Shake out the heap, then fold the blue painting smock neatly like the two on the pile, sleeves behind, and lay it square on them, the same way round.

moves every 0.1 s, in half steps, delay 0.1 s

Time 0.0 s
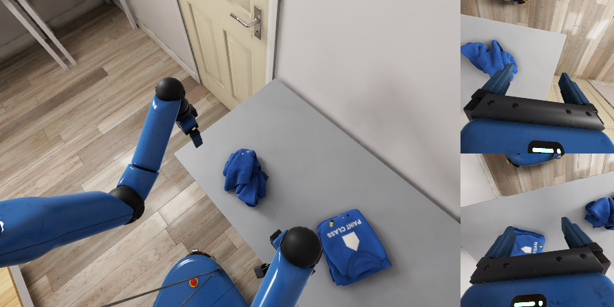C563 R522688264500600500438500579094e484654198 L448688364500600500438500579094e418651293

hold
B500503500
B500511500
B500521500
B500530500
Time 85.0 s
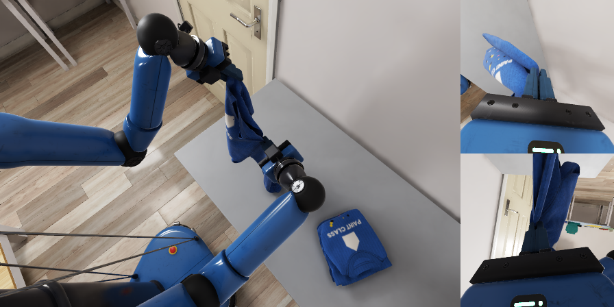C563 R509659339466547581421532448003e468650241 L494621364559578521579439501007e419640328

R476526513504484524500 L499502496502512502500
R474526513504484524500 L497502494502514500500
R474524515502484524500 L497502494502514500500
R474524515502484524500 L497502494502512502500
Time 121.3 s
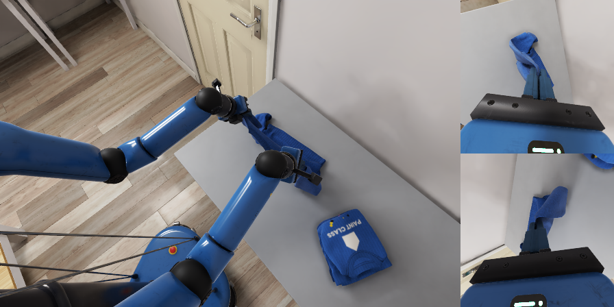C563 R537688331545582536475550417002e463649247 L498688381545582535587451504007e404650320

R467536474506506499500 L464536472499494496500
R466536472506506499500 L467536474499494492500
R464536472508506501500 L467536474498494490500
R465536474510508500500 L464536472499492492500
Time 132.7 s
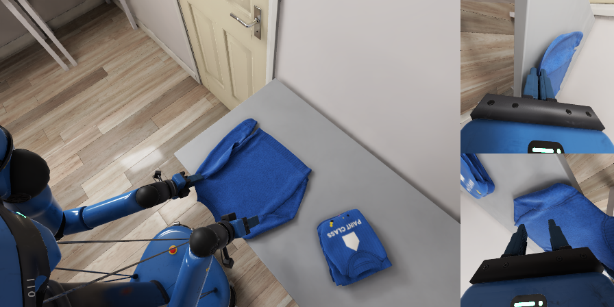C563 R497716294552577537418557497045e435707209 L449735342562562549548421538007e336698291

R535486514507526525500
R537492514509526525504
R539494513506528521500
R539496513501530516504
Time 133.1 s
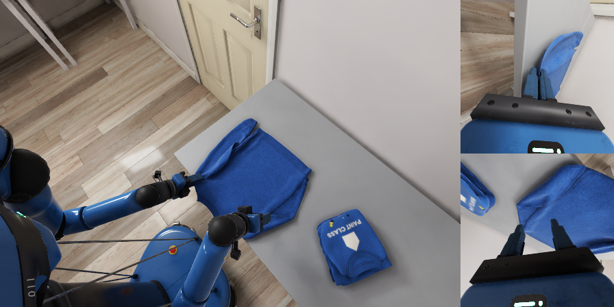C563 R506713298542585532409537520054e443707222 L449735342562562549548421538007e336698291

R539496513501532514500
R541496511501532514504
R541498511501530514500
R541498513500530512504
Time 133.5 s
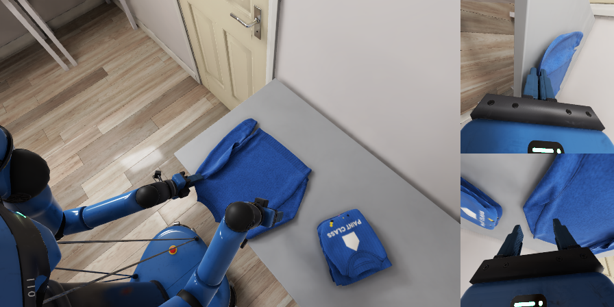C563 R515712301539589523413527541062e452705233 L449735342562562549548421538007e336698291

R541496513500532512500
R541496513499532514504
R543498512501530514500
R543498512501530514504
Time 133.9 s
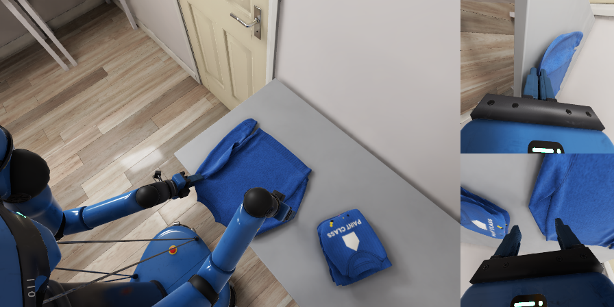C563 R524712303533593514423518561070e461701243 L449735342562562549548421538007e336698291

R543498512501532514500
R543498514501532514504
R543498514501530514500
R543498512501530514504
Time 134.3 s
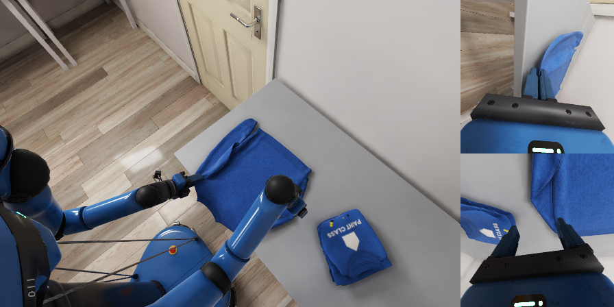C563 R534712306525597507439510578078e470695250 L449735342562562549548421538007e336698291

R543498512500530512500
R543498514500530512504
R546498516501530514500
R548498516501532514504
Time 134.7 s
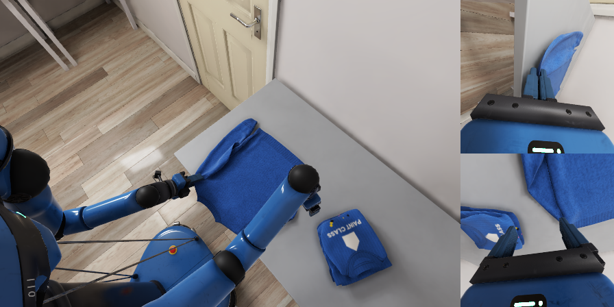C563 R544711309516599502458505590086e480687257 L449735342562562549548421538007e336698291

R545498514501532514500
R545498514501530514504
R548498516502530512500
R543498514502528512500
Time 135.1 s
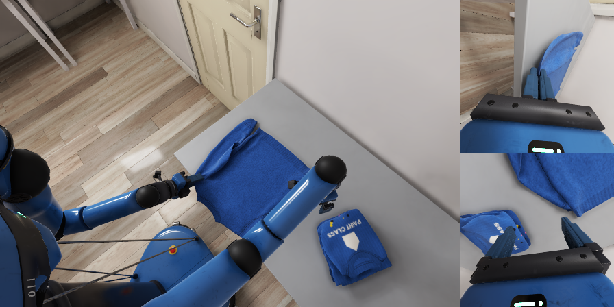C563 R554711313505600500480501598094e492676262 L449735342562562549548421538007e336698291

R526498507501518508500
R509498502
hold
hold
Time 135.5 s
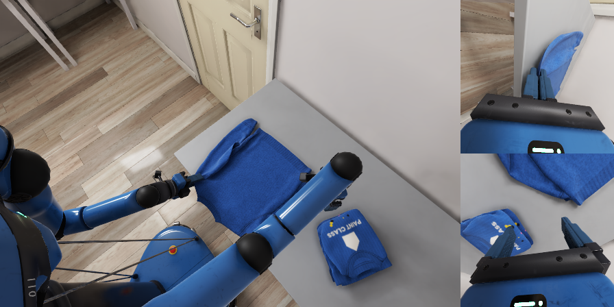C563 R559711314500600500491500600094e498667265 L449735342562562549548421538007e336698291

hold
hold
L502500500 B500500501
L504500497 B500500502
L506498497500502500500 B500500504
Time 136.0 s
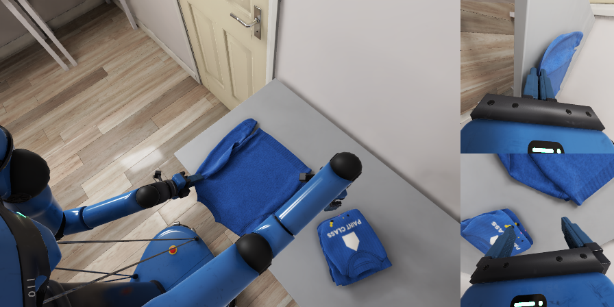C563 R559711314500600500491500600094e498668265 L449735342562562549548421538007e336699291

L505498495 B500500506
L507500495500502500500 B500500507
L511500492500504500500 B500500508
L513500492500504500500 B500500510
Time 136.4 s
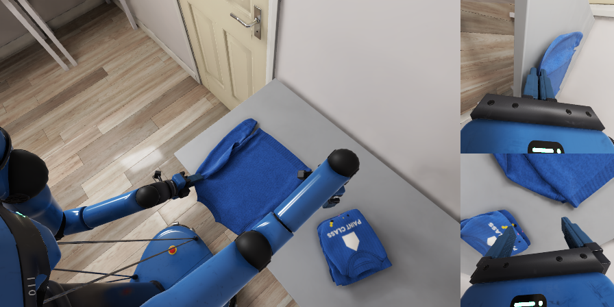C563 R558711317500600500489500599094e498668266 L449735342562562549548421538007e336699291

L515500491500504500500 B500500511
L516500489500506500500 B500500512
L518498489500506500500 B500500514
L520498488500506500500 B500500515
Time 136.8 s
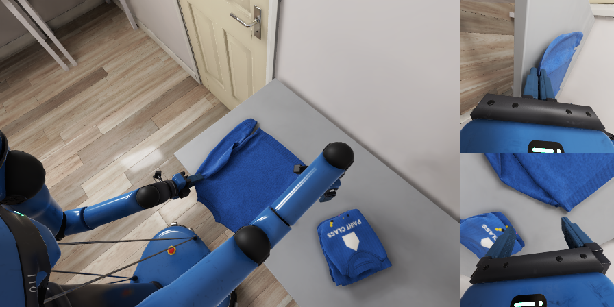C563 R555711323500600500486500599094e497668270 L449735342562562549548421538007e336700291

L520500486498506500500 B500500516
L521500484498508500500 B500500518
L523500484500508500500 B500500519
L526500485500508500500 B500500519
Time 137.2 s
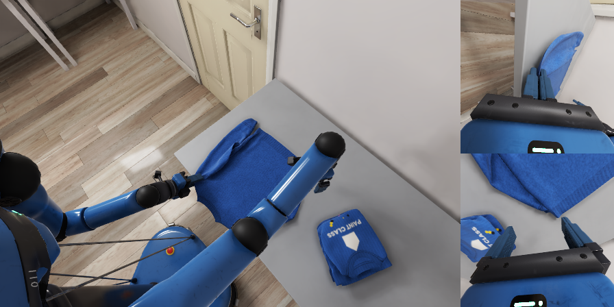C563 R551711331500600500481500598094e496668275 L449735342562562548549422539007e336701290

L527498483500508500500 B500500520
L527498481500510500500 B500500521
L527500481500510500500 B500500522
L529500482500508500500 B500500523
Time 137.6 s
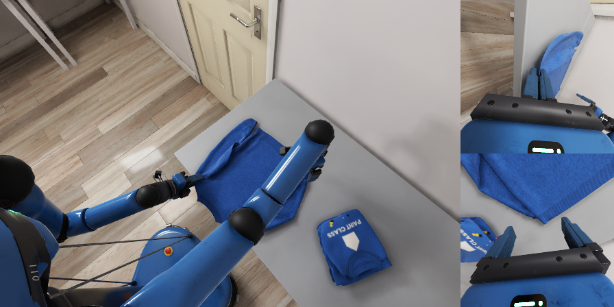C563 R546711341500600500475500597094e494668282 L449735342562562548549422538007e336702290

L529500482500508500500 B500500523
L529498480500510500500 B500500523
L531498480500510498500 B500500524
L533500480500510498500 B500500524
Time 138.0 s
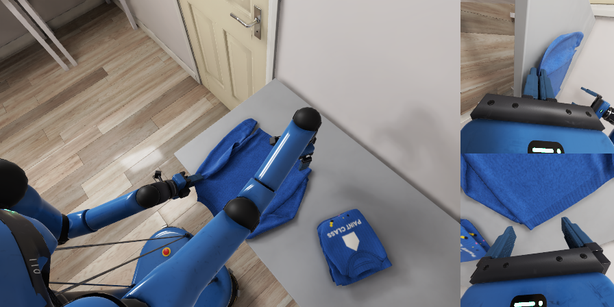C563 R539711351500600500468500595094e491668289 L449735342562562549549422538007e337704289

L531500478500510500500 B500500524
L531498478500510500500 B500500524
L531500480500510500500 B500500524
L531500480500510500500 B500500524
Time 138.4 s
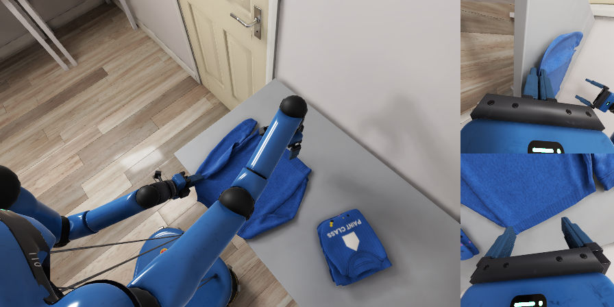C563 R531711362500600500461500592094e488668296 L449735342562562549548421538007e337705287

L531498480500510500500 B500500524
L529498480500510500500 B500500524
L529500480498510500500 B500500523
L529500480498510500500 B500500522
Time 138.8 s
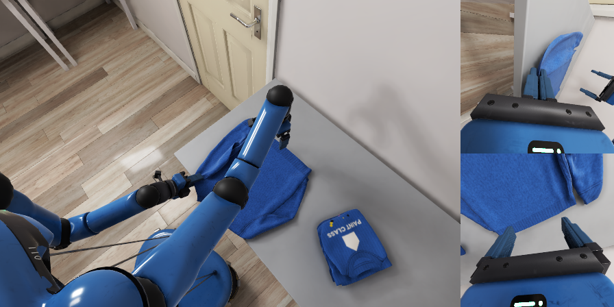C563 R522711372500600500455500589094e484668303 L449735342562562549548421538007e338706285

L527498483500508500500 B500500522
L527498483500508500500 B500500521
L525500483500508500500 B500500520
L523500484500508500500 B500500519
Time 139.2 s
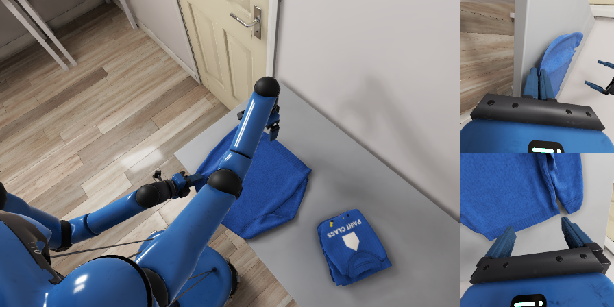C563 R514711380500600500449500586094e480668309 L449735342562562549548421539007e339706284

L523498484500508500500 B500500518
L522498486500508500500 B500500517
L520500486500506500500 B500500516
L518500489500506500500 B500500515
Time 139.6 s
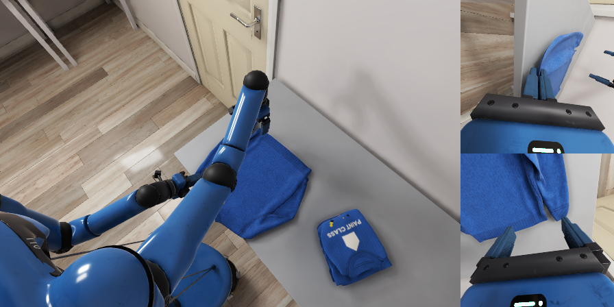C563 R505711387500600500444500583094e476668314 L449735342562562549549422538007e339707283

L516500489500506500500 B500500514
L516498489500504498500 B500500512
L515498491500504498500 B500500511
L511500494500504500500 B500500509
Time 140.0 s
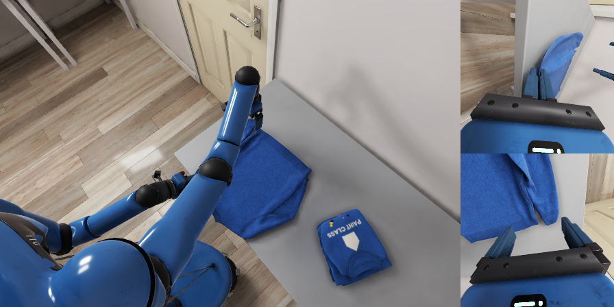C563 R499711392500600500440500580094e473668318 L449735342562562549548421539007e339707281

L509500492500504500500 B500500508
L509500492 B500500506
L505500495500502500500 B500500505
L504500497 B500500503
